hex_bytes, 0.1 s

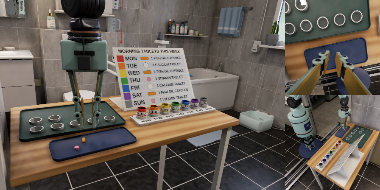R -152 279 598, 2 100 1, 98 -2 18, 22. Camera 356, 2 30 95, 100 -6 0

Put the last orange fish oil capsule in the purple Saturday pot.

7F17E48547F97FC7EADFA
